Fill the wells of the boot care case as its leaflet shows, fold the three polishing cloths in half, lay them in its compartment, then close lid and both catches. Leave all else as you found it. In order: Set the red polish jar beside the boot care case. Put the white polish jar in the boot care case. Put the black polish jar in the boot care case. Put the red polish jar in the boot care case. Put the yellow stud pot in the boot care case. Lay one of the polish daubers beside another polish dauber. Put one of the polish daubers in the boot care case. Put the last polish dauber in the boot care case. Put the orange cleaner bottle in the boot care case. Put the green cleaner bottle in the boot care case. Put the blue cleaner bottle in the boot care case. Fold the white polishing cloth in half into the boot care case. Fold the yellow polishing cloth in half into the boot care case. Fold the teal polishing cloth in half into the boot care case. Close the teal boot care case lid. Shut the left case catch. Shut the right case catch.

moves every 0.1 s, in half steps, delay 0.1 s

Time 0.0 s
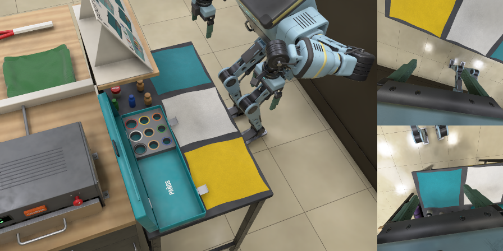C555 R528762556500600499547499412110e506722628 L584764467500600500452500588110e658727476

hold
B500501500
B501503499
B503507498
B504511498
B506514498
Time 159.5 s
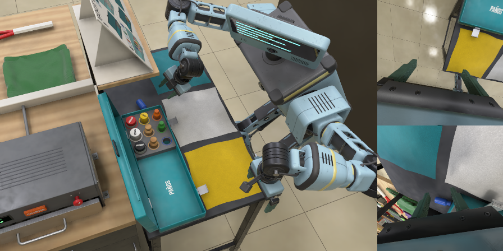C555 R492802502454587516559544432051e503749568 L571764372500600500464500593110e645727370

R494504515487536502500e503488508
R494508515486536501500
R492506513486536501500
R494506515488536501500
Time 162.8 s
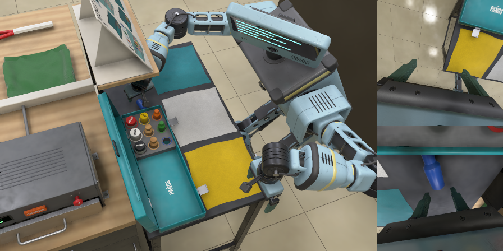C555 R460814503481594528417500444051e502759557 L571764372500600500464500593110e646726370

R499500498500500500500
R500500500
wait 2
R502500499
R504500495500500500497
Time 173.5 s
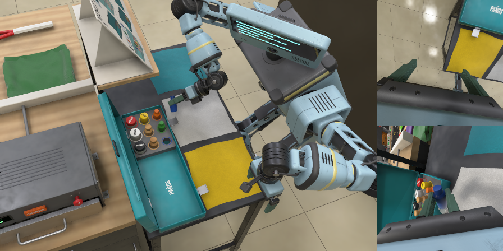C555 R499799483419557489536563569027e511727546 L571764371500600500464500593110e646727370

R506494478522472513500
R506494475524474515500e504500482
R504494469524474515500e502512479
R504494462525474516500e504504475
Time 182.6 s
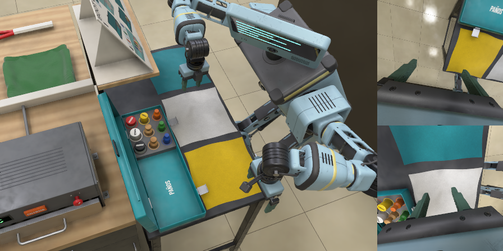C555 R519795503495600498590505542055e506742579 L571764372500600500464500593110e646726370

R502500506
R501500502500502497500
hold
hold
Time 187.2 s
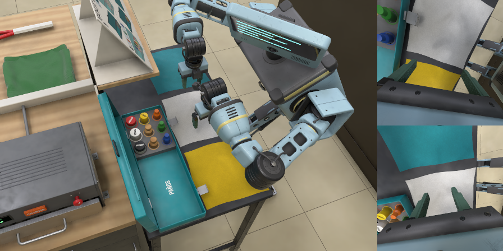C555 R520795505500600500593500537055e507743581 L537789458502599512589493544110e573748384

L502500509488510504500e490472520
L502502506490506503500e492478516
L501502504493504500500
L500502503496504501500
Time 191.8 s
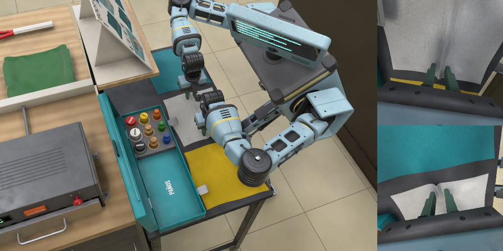C555 R520817507500600500594500534022e505753582 L538817461500600500594500533022e567756389

R498504501500500500494 L499504498500500500494
hold
R497504500500500500494 L500504500500500500494
hold
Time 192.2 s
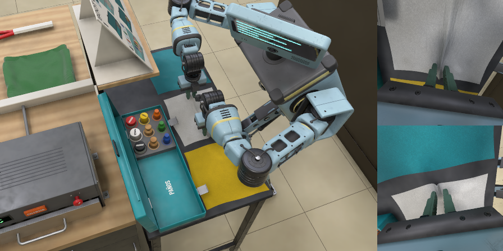C555 R520817507500600500594500534016e505753582 L538817460500600500594500533016e567756389

hold
R498504501501500502497 L499504498500500500497
R498504501501500502497 L499504498500500500497
R500504500500500500500
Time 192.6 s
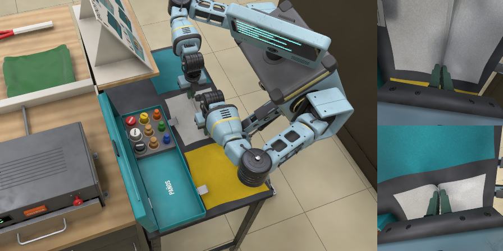C555 R520817507500600500594500534006e505753582 L538817461500600500594500533005e567756389

R498504501500500500497 L499504498500500500497
hold
hold
hold
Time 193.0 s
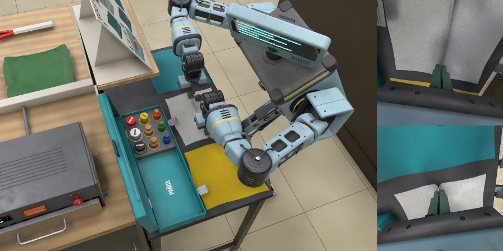C555 R520817507500600500594500534002e505753582 L538817461500600500594500533002e567756389

hold
L500504500500500500504
R500504500500500500504
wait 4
R500502500 L499502498
R500498500 L499498498
R500486500 L500486500
R498474501 L500474500e501480502
R500462503 L500462500e502470503
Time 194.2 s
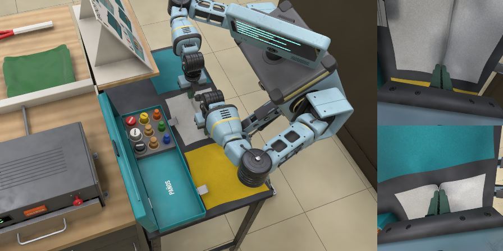C555 R520816507500600500594500534002e505753582 L538816460500600501594500533002e567755389

R501456502 L500456500
R500454500 L500454500
R500458500 L502458499
R497454500 L500452500
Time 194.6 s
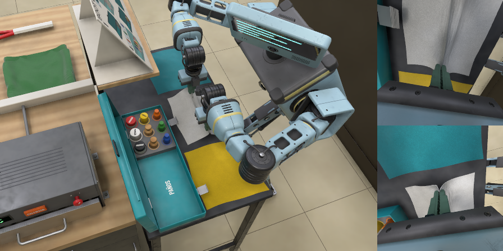C555 R520806507500600500594500534002e506747583 L538806461500600500594500533002e569748389

R500454500 L500454500
R500454500 L500454500
R500454500e508472497 L500454500
R500456500e508470501 L500454500
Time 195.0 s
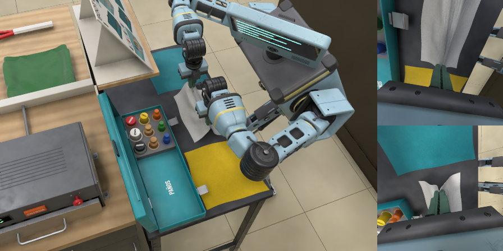C555 R520797507500600499594500534002e507744583 L538798460500600500594500533002e569745389

R500454500 L500454500
R500454500 L500454500e506470505
R498456501 L501456502
R500462500 L500460500
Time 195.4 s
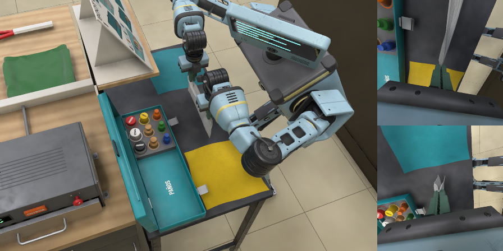C555 R520787507500600499594500534002e508738583 L538788460500600500594500533002e570740390

R500468500 L500468500
R500480500 L502480499
R500490500 L500490500
hold
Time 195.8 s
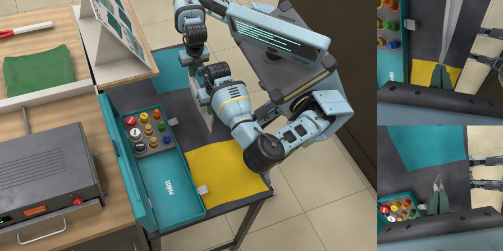C555 R520780507500600499594500534002e509735583 L538781461500600500594500533002e571736391

hold
hold
hold
hold
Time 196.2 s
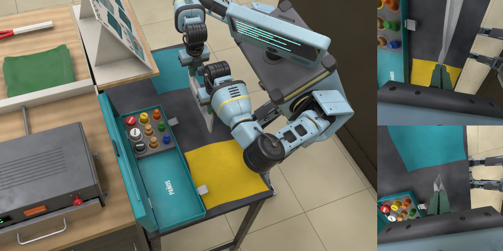C555 R520780507500600500594500534002e509735582 L538780461500600500594500533002e571736391

hold
hold
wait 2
B500503500
B500508500
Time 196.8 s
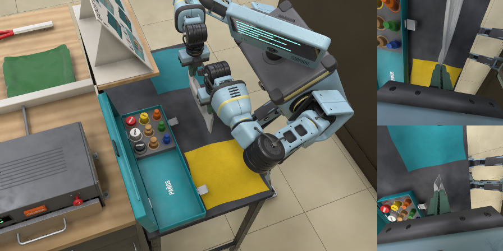C555 R520780507500600499594500534002e509735582 L538780461500600500594500533002e571736391

B500515501
B500520502
B500525502
B500529501
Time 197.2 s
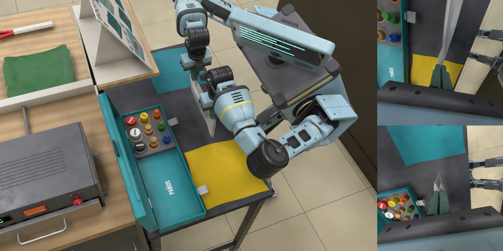C555 R522780500500600499594500534002e511735577 L541780454500600500594500534002e573736386

B499533501
B499535502
B500536503
B500536502
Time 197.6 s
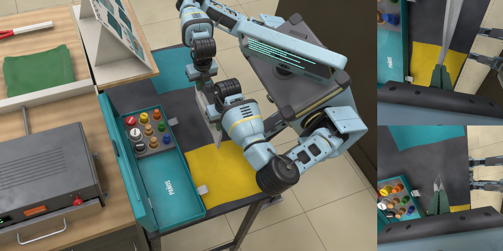C555 R528780487500600499594500535002e516735564 L546780440500600500594500534002e579736373

B500535502
B500534502
B500531502
B499527501
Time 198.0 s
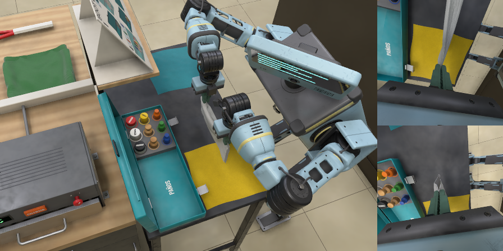C555 R533780472500600499594500535002e521735549 L552780426500600500594500535002e585736359

B499522501
B500517501
B500511501
B500505501
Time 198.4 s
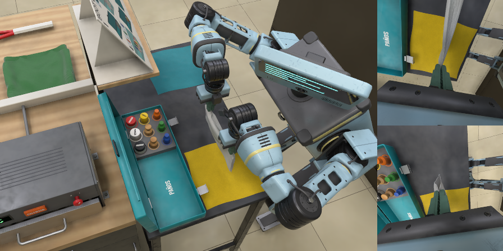C555 R537780463500600500593500536002e524735539 L556780417500600500594500535002e589736349

hold
hold
hold
hold
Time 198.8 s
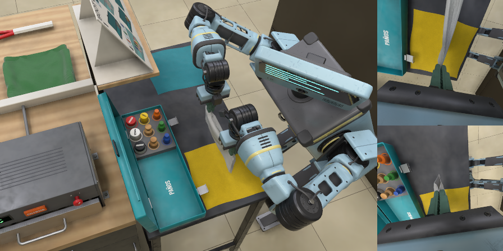C555 R537780463500600499593500536002e525735538 L556781417500600500594500535002e590736348

hold
hold
R498500497 L498500497
R493498490500500503500 L494498492500500503500
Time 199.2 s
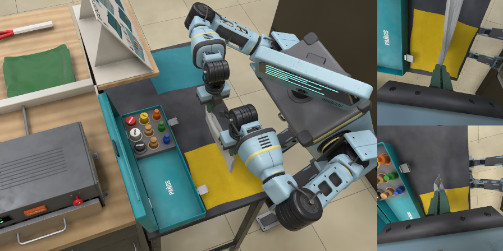C555 R537780463500600499593500536002e525735538 L556780417500600500594500535002e590736348

R485496476498500507500 L485496476498500507500
R474492462496500511500 L474492462494500512500
R464490449494498515500 L464490449494498515500
R460490443492498519500 L458490441493498518500
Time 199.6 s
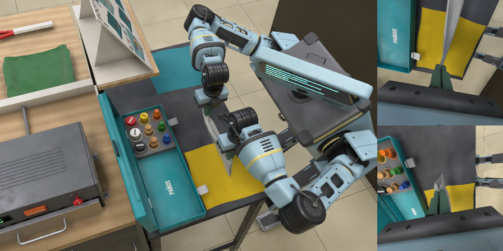C555 R532779457494600497593506536002e524735534 L552779411494600498593507535002e592736346

R459488438493500520500 L458490437493498518500
R459488438493500520500e501484454 L458488437492500519500e528498477
R458486437492498519500e502484456 L456486438492500519500e529498478
R457488440492498519500e503488458 L457488440492498519500e524502479
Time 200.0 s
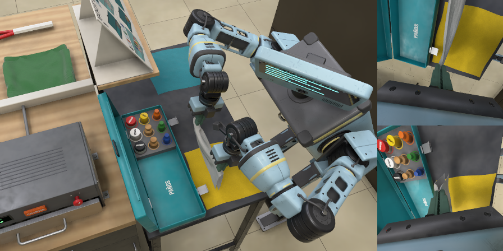C555 R524776443481598492591521536002e524732524 L542777397481598493591521535002e597737341

R455490444493500518500 L455490444493498518500e521504482
R453492448493500518500 L452492446493500518500
R448498454492500516500 L446498455493500518500
R442504463492500513500 L441506464494498515500
